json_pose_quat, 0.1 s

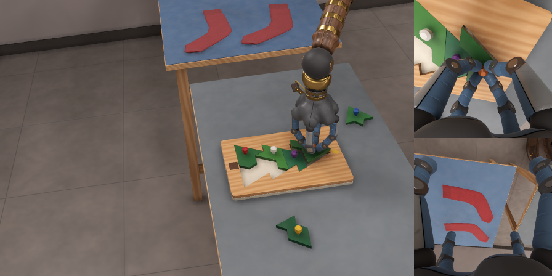R 708 -429 331, 0 0 -100, 0 100 0, 195, tips 0 -110 179, 109 0 179, 0 109 179, -109 0 179. L 392 363 58, 0 0 -100, 18 -98 0, 12, tips 0 16 178, 16 0 178, 0 -15 178, -15 0 179. Base. Camera -89 1566 1145, 45 -63 -63, -85 -53 -8
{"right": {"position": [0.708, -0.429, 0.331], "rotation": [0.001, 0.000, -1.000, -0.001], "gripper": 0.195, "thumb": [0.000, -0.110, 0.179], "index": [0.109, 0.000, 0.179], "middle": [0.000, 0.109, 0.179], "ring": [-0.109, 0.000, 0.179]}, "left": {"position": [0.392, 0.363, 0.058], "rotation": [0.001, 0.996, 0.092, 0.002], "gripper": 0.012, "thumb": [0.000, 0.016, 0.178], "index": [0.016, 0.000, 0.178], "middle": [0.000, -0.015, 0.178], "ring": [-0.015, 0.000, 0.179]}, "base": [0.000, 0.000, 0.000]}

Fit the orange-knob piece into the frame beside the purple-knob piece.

{"right": {"position": [0.708, -0.428, 0.332], "rotation": [0.001, 0.000, -1.000, 0.000]}, "left": {"position": [0.393, 0.363, 0.058], "rotation": [0.000, 0.996, 0.091, 0.002], "gripper": 0.000, "thumb": [0.000, 0.002, 0.169], "index": [-0.007, 0.000, 0.164], "middle": [0.000, 0.007, 0.165], "ring": [0.008, 0.000, 0.165]}}
